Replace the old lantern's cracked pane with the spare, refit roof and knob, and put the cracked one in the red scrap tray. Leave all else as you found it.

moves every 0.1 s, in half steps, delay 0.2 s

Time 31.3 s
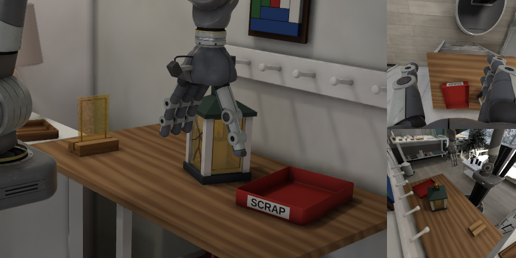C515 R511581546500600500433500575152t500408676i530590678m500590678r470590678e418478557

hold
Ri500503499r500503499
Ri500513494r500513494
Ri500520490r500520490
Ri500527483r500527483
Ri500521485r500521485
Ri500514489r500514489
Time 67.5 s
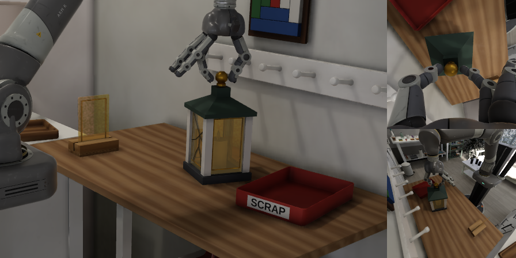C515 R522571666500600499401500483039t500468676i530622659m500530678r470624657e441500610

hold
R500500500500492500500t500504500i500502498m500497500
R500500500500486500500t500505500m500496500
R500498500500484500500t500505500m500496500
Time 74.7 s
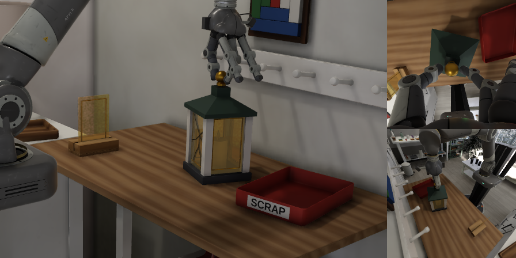C515 R522571666500600500524500403039t500468676i530625657m500530678r470624657e446499602

R500502500500602500500e493502509
R500500500500602500500
R500500500500602500500
R500500500500602500500
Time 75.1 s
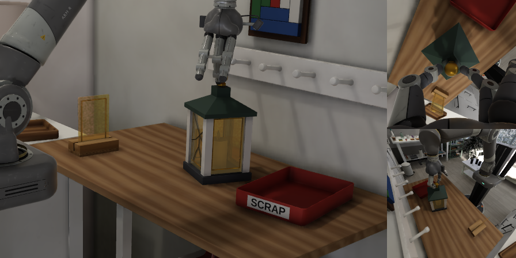C515 R522571666500600500456500410039t500468676i530625657m500530678r470624657e445499605

R500500500500600500500
R500498500498590499500
R500498500498572499500
R500500500500540500500
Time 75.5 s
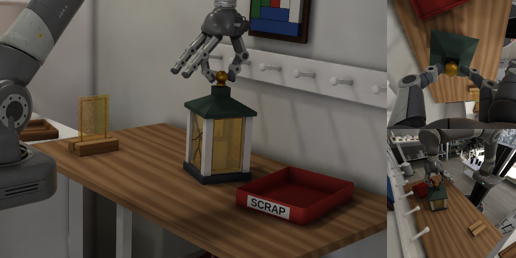C515 R522571666500600500406500465039t500468676i530625657m500530678r470624657e442500609

R500502497500512500500
hold
hold
R499498502500494500500t500504500m500497500
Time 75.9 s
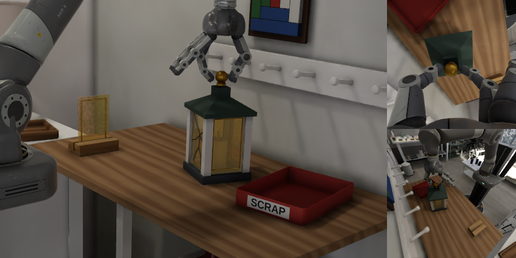C515 R522571666500600500402500483039t500468676i530625657m500530678r470624657e441500610

R500498500500488500500t500505500m500496500
R500500500500484500500t500505500
R500500500500478500500t500499500m500496501
R500500500500458500500t500504499i500499501m500496499r500499501
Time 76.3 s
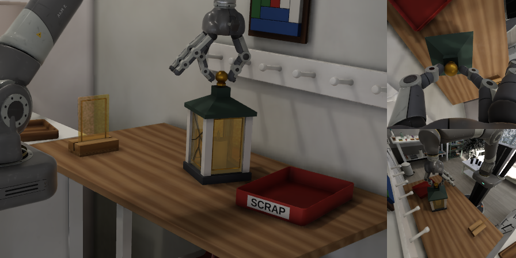C515 R522571666501600500404500473032t500471676i530625657m500526678r470624657e441500609

R500500500500434500500t500514495i500496503m500482493r500495504
R500500500500416500500t500523491i500493506m500469486r500493506
R500498500499406502500t500523491i500493506m500468485r500492506
R498498499499402502500t500523492i500492506m500468486r500492506
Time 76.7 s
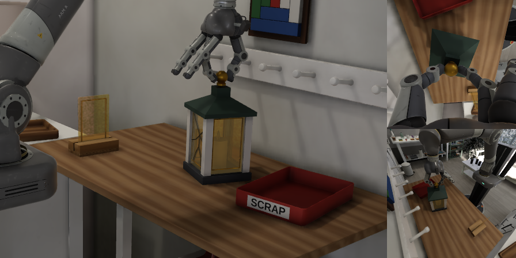C515 R522571666501600500425500433027t500473675i530621660m500524677r470621660e443500607

R498496499500402500500t500522492i500492506r500492506
R498496499502400501500i500492506m500469486r500492505
R500496500502400501500t500521492i500492505m500470487r500492505
R500496500500402500500t500520493i500492505r500492505e515496481
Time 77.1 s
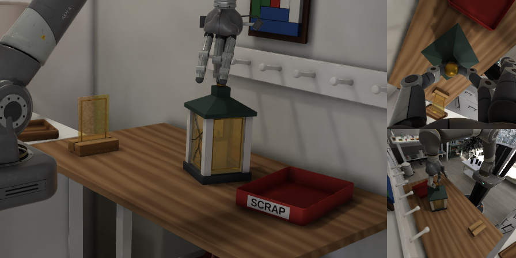C515 R522571666500600500493500400027t500474675i530612667m500524677r470611667e445499604

R498496499500400500500m500471488r500492505
R498496499500400500500t500519493i500494503r500492504
R500496500500402500500r500491504
R500494500500402500500t500518494i500495502m500473489
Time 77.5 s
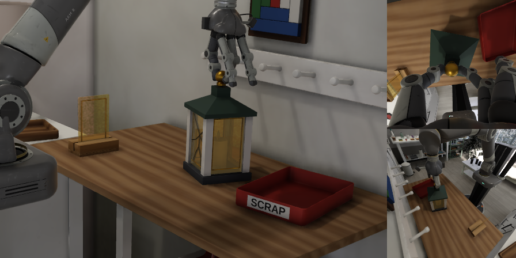C515 R522571666501600499572499430027t500474675i530602673m500524677r470600674e448499601

R500494500500400500500i500495502r500496502
R498494499500406500500i500495502
R498494499499416502500t500517494
R500494500499438502500m500475490
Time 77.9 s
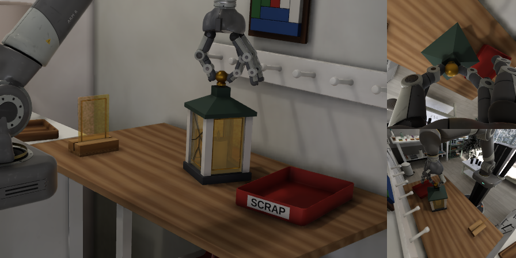C515 R522571666501600500599499489027t500474675i530597675m500524677r470595676e450499598

R500500500500470500500t500516494
Rm500476491
Rt500515495
R500500500
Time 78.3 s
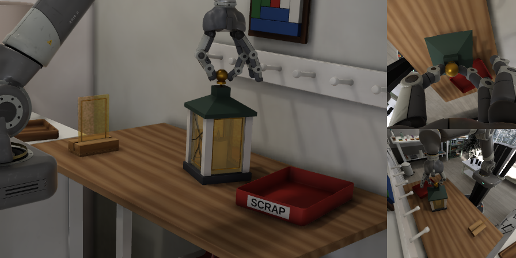C515 R522570666501600500598499518027t500474675i530595676m500524677r470594676e451499597

R500496500
R500484500
R494478508500498500500
R479484524500492500500
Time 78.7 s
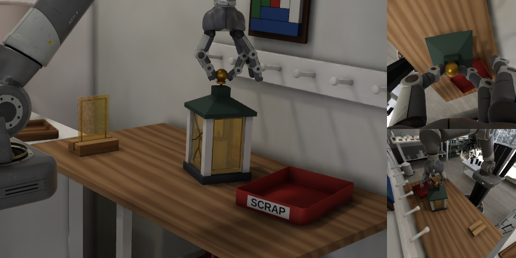C515 R522568666501600500598499518027t500474675i530595676m500524677r470594676e451499597

R468496538500484500500
R461508540499474502500
R459518536499468502500
R458520534500466500500
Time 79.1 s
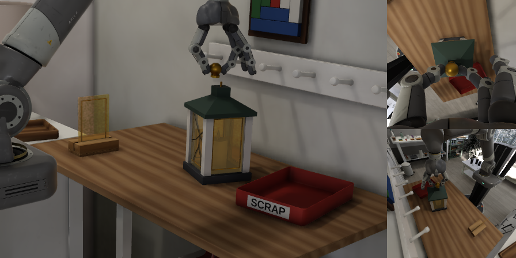C515 R516567673500600499595500530027t500474675i530595676m500524677r470594676e449499600

R458520531500466500500
R456522527502464501500
R459524526502464501500
R460524525500466500500
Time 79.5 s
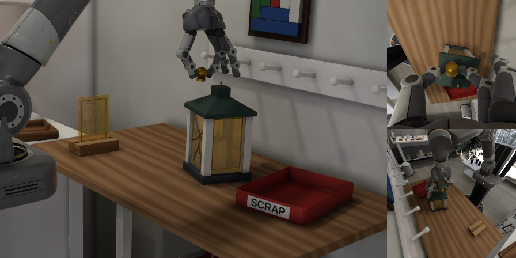C515 R505573681500600500582500558027t500474675i530595676m500524677r470594676e447498601

R459526526500466500500
R462530526500466500500
R466532524500466500500
R470532525500466500500e508508506
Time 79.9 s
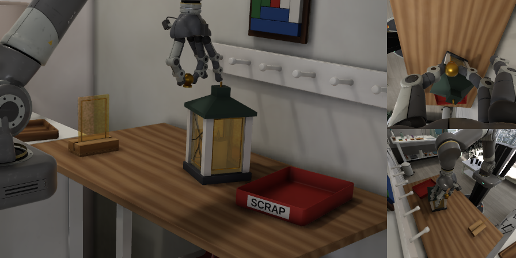C515 R498579686500600499566500575027t500474675i530595676m500524677r470594676e446498603

R473534527502464501500e511512509
R479538527502464501500
R481538528500466500500
R483540528500466500500
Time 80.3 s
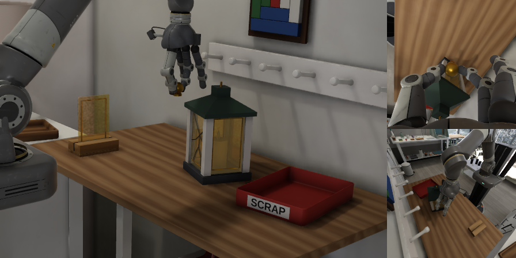C515 R492587692500600500543500590027t500474675i530595676m500524677r470594676e447501605

R491542528500466500500
R495544526500466500500
R499546527503466500500
R503546525503466500500
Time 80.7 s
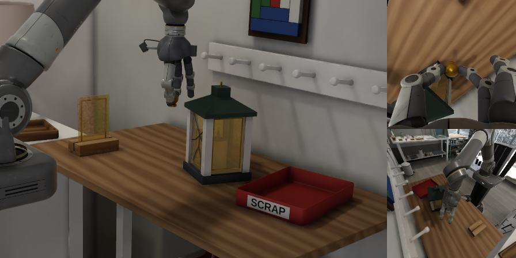C515 R489596698500600499517501599027t500474675i530595676m500524677r470594676e450506611

R504546524500464500500
R506548525500464500500
R507550523500466500500
R510550520500466500500
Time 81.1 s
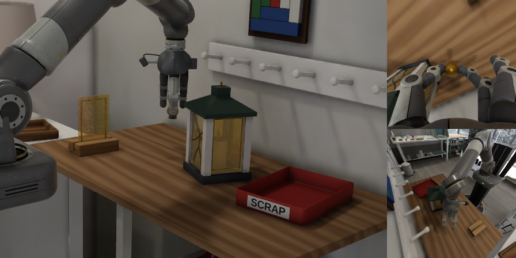C515 R490607704500600499489501599027t500474675i530595676m500524677r470594676e454513616

R511550519501466498500
R509550517503466500500
R506556512502468501500
R507564508500474500500
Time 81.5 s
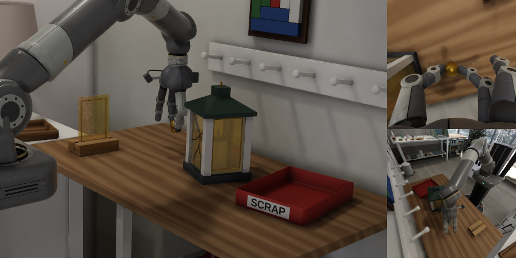C515 R492619708500600500463500593027t500474675i530595676m500524677r470594676e458522620

R505562507501484498500
R503550502501494498500
R501536498
R500524500
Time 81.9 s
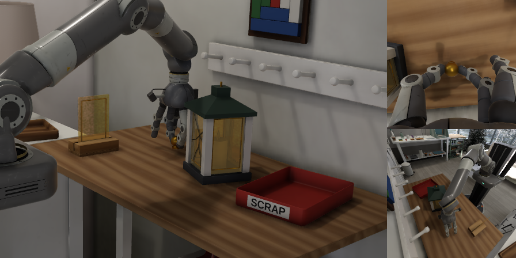C515 R493632710500600499451501587027t500474675i530595676m500524677r470594676e460528623

R500514500
R500508500
hold
hold
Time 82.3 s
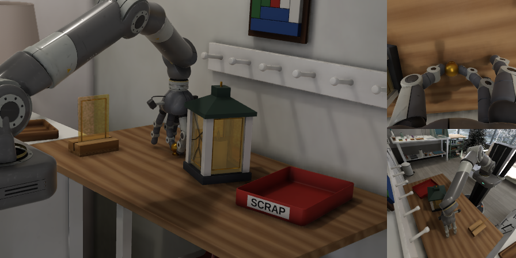C515 R493635710501600500451500587027t500474675i530595676m500524677r470594676e461530624

Rt500508498m500486496
Rt500501500m500498500
Rt500499500m500501500
Rt500498500m500502500
Rt500496500m500503500
Rt500492500i500507497m500507500r500507497
Rt500488500i500518490m500512500r500516491
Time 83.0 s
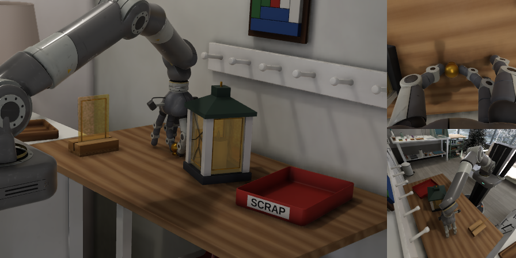C515 R493636710500600500451500587034t500470676i530595676m500527677r470595676e461530624

Ri500520488r500517491
Ri500516489r500516490
Ri500513490r500514490
R500492500t500498500i500509493r500511491
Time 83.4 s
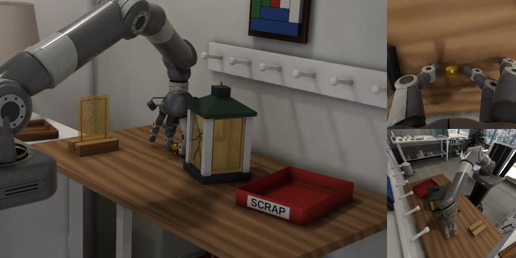C515 R493636710500600500451500587055t500460676i530616663m500538677r470614665e461530624

R500476500i500506495r500508494
R500454497500502500500
R501434496501510498500r500502498e492470484
R502430494502520497500e491466485
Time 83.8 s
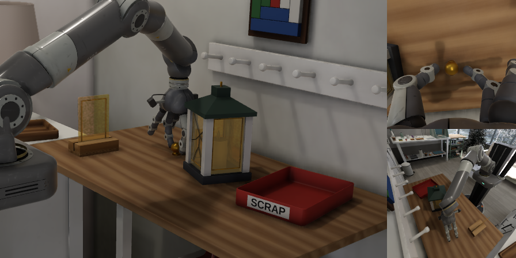C515 R493630710500600500452500588056t500459676i530624658m500538677r470624658e460527623

R503444492501530496500
R503460492501534496500
R505468491502536497500
R506470489504536495500
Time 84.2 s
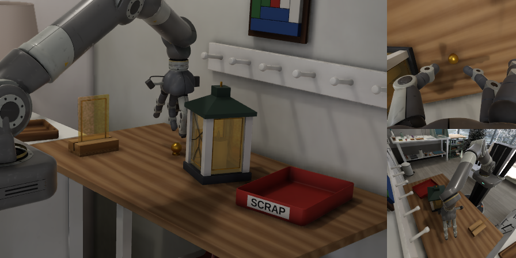C515 R494617708504600501474500597056t500459676i530624657m500538677r470624657e457520619

R506470489504536495500
R506472489504534495500
R508474486505534497500
R510474485505534497500
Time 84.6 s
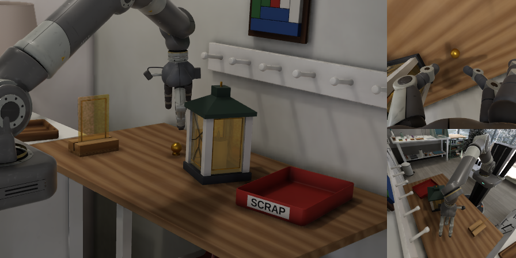C515 R496610706508600503502497600056t500459676i530624657m500538677r470624657e454514617

R510472485505536497500
R508474486505536497500
R510474485505534497500
R509476482505534497500
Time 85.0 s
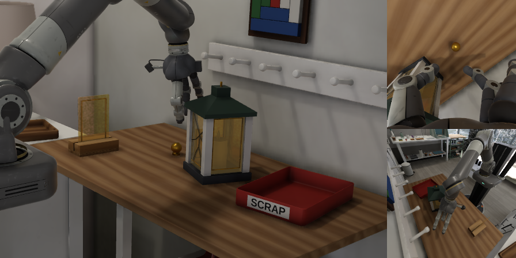C515 R498604702512599504529492595056t500459676i530624657m500538677r470624657e450509613

R511476483508534496500
R509476482508534496500
R512474481507534498500
R511476483507534498500
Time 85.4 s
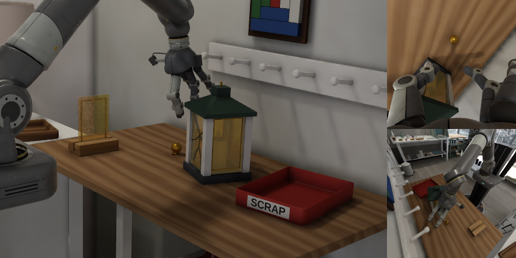C515 R500600699516599506551486585056t500459676i530624657m500538677r470624657e447504609

R511478483508534496500
R509476482508534496500
R509476482508534499500
R511476483510534497500
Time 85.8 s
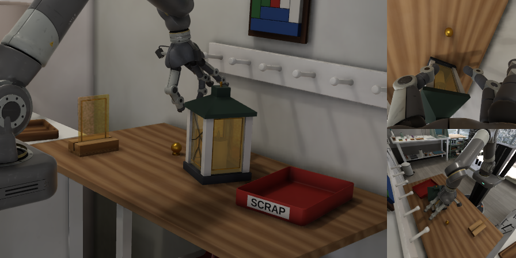C515 R502594695520598508571480567056t500459676i530624657m500538677r470624657e443499606

R511478483510534497500
R509474482510534497500
R510476480510534497500
R512476481511534499500
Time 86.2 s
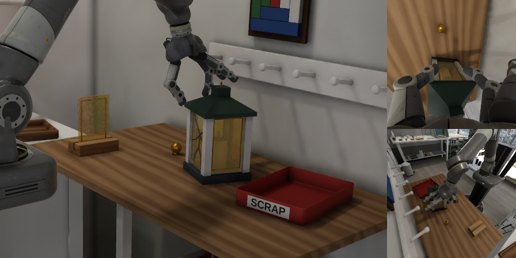C515 R505589691524597509586475544056t500459676i530624657m500538677r470624657e440495603

R511476483511534499500
R511476483511532499500
R511476483511532499500
R511476483511534499500
